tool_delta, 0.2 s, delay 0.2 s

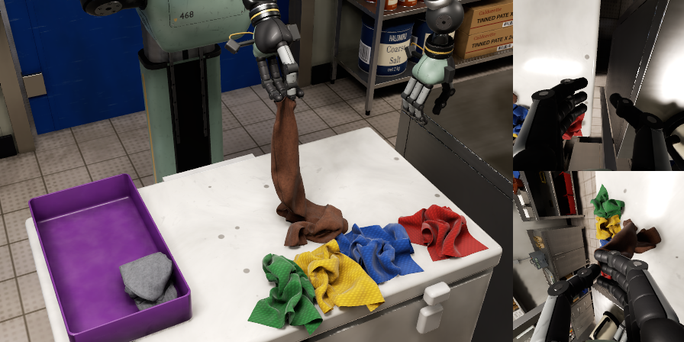R 63 631 1089, 29 71 -64, -31 70 64, 0, tips 0 -6 143, 23 3 144, 0 11 147, -23 3 145. L 392 778 1260, 1 100 1, 90 -1 43, 34, tips 0 26 145, 23 -25 147, 0 -25 147, -23 -25 147. Base. Camera 1780, 0 60 80, 100 0 0

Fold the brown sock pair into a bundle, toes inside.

R500495495500500501500t500506497i500500500m500492497r500500500 L500500500500500500499t500500500i500500500m500500500r500500500 B500500500
